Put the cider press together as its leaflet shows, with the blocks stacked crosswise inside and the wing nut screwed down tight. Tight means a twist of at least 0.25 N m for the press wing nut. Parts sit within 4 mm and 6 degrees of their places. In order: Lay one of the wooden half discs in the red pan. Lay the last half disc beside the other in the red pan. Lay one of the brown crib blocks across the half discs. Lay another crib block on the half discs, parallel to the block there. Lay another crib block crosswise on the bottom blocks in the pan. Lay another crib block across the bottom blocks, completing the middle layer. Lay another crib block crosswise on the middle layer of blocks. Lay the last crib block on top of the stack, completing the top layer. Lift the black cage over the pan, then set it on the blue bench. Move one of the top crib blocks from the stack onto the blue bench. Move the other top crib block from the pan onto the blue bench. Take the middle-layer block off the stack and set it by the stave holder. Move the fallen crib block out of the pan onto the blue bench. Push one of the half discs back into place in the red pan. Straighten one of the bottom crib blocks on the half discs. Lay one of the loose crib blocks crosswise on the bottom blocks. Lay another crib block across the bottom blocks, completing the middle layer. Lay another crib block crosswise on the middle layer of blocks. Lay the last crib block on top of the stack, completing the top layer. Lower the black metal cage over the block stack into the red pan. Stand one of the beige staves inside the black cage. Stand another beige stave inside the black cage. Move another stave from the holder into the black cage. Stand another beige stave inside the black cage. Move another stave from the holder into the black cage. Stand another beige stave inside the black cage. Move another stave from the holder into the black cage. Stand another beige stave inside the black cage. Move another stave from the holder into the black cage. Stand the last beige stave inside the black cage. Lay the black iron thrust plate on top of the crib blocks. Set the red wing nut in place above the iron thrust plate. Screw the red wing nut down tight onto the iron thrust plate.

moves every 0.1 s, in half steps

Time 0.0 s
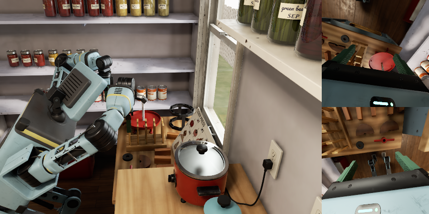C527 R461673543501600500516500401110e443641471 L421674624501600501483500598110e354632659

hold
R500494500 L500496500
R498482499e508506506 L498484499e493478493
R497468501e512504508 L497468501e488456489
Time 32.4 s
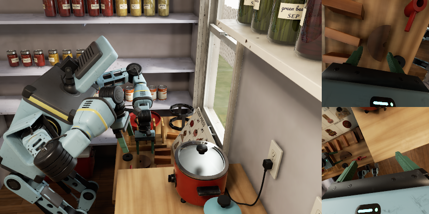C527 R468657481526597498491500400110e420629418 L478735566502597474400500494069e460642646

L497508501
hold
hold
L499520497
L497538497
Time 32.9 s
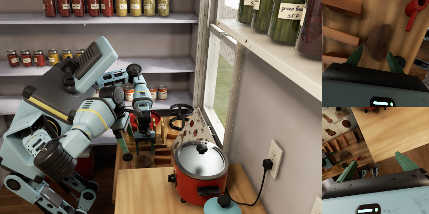C527 R468657481526597498491500400110e420629418 L478737566502597474400500494069e461644645

L497546497501500503500
L501540498
L500532500500500500500
L499520502
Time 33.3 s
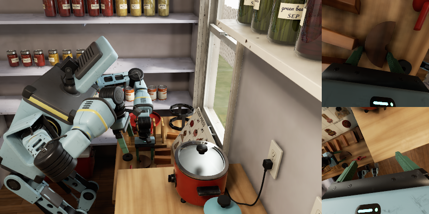C527 R468657481526597498491500400110e420629418 L477745565501597474400499494069e462650643

L500510500
hold
L500500500
hold
L500500500500500500481
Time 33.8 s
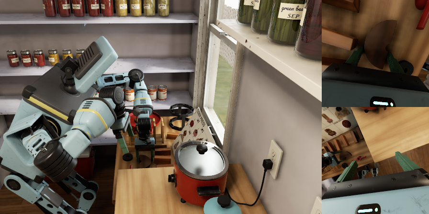C527 R468657481526597498491500400110e420629418 L477746565501597474400500494069e462650643

hold
hold
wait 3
L500496500
L500480500
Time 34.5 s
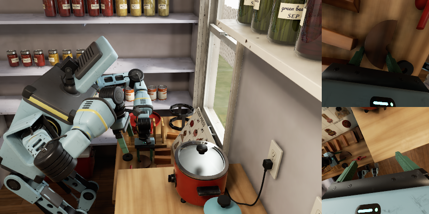C527 R468657481526597498491500400110e420629418 L477746565501597474400500494060e462650643

L501462498
L503450497e494466504
Re500500500 L508446494
L515444488
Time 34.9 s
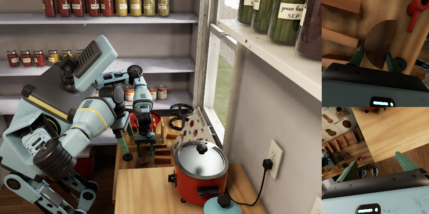C527 R468656481526596498491500400110e420629418 L478736565502597474400500494060e461644644

L515446488e497472497
L520438486e497466497
Re500500500 L517444487e498472495
L519446488e498476495
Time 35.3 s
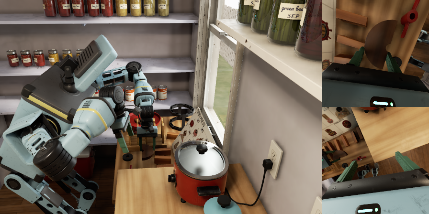C527 R468656481526596498491500400110e420629418 L482724562502597475400500494060e460638644

L517446487e497480497
L520438486498500499500e496472494
L513444492
L505440510498492499500
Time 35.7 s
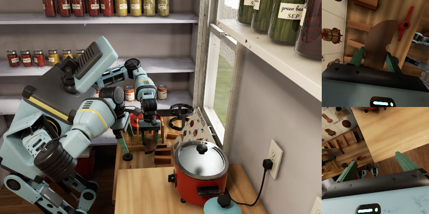C527 R468657481526597498491500400110e420629418 L485712560501597475400500494060e460633643

L492440535500482500500
L476444562499476502500
L467448577499472502500
L462450584499468502500e434494585
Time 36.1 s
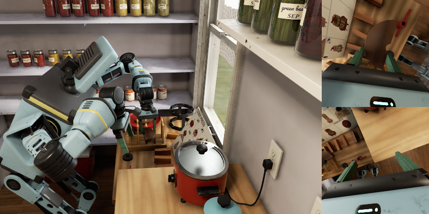C527 R468657481526597498491500400110e420629418 L482700571506597475403500477060e451628655

L461452586500468500500e431508584
L461458588500468500500e427524582
L460464590501468503500e426540580
L459472594501466503500e421550574
